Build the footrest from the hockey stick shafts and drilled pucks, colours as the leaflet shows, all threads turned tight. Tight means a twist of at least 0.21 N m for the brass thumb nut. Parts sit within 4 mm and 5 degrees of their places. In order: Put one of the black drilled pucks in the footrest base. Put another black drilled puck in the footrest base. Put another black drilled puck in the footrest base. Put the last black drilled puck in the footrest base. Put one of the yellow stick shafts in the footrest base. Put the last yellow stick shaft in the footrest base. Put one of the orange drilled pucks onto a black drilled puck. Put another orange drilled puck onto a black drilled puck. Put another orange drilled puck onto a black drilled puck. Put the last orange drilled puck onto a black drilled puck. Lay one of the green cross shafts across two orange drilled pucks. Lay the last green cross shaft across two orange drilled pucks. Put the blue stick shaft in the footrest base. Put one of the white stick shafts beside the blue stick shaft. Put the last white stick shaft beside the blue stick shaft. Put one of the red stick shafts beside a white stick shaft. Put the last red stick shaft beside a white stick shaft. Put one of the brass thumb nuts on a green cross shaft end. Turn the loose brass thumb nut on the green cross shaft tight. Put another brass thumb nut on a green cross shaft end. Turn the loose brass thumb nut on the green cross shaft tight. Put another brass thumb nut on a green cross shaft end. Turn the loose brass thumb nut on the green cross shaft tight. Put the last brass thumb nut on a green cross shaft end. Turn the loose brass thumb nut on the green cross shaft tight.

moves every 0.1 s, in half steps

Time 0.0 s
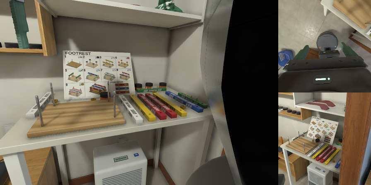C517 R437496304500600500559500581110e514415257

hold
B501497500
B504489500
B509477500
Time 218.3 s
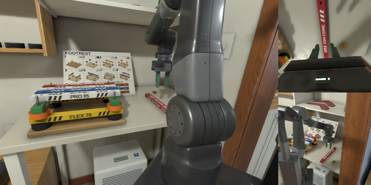C517 R531539418500600500594500533037e532426343

hold
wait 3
R498498499
R496498498
hold
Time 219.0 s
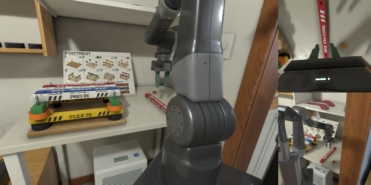C517 R531539418500600500594500533037e532426343

hold
hold
R501526498500500500509
R501554498
R498574499
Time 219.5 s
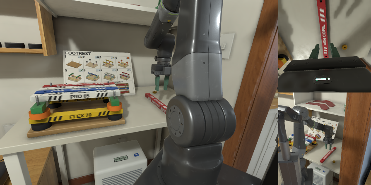C517 R531545418500600500594500533037e531427347

R498580499
R498574499
R499564497
R499546497
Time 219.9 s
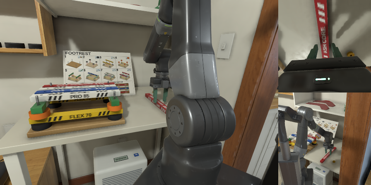C517 R531561418500600500594500533046e528431359

R501528498
R501512498
hold
hold
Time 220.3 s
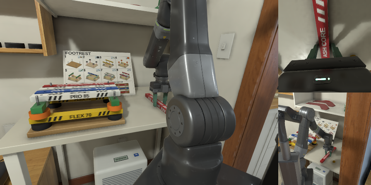C517 R531565418500600500594500533046e527432363

R499498497500500500460
R499498497500500500460
R500498500500500500460
hold
R499500497500500500471
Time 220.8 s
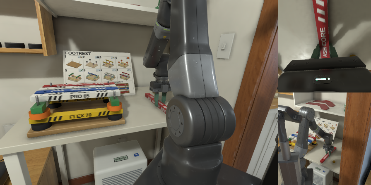C517 R531565418500600500594500533029e527432363

hold
R499496497
R499482497
R495464496500498500500
R472446479500484500500
